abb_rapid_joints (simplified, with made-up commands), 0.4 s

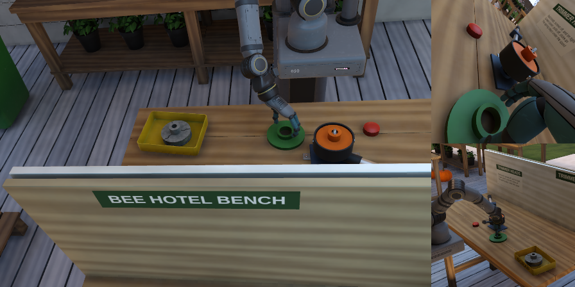R joints 76 42 52 119 12 26 -92, 426 -83 44, 0 0 -100, 68 74 1, 63, tips 13 1 104, 18 77 105, 4 77 105. Torso joints 557. Base. Camera 1263 -109 918, -65 -16 -74, -9 99 -13
MoveAbsJ [75.9,41.5,52.0,119.4,12.2,26.3,-92.0], v10, fine, tool0;
g_MoveTo 63.2;
Set_thumb [13.1,1.5,104.0];
Set_index [17.9,77.5,105.1];
Set_middle [3.9,77.0,105.1];
Set_torso [557.1];
Set_base [0.0,0.0,0.0];

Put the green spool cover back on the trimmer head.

MoveAbsJ [74.4,44.8,49.9,119.0,10.9,23.8,-93.0], v50, fine, tool0;
g_MoveTo 63.6;
Set_thumb [13.1,1.2,104.0];
Set_index [17.8,77.8,105.0];
Set_middle [3.9,77.2,105.2];
Set_base [0.0,-0.1,0.0];
